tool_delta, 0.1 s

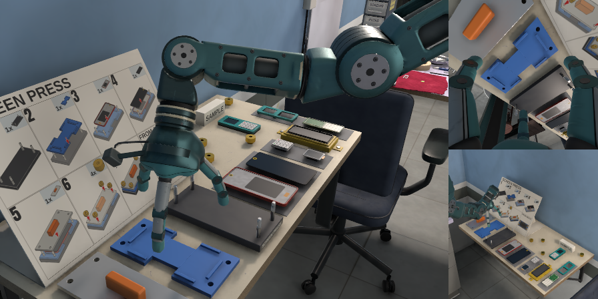R -69 451 599, -1 100 9, 21 -9 97, 148, tips 0 -84 153, 73 42 153, -73 42 153. Base. Camera 1392, 1 49 87, 100 -3 0

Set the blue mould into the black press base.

R495512509507497525500i500500500 B500500500
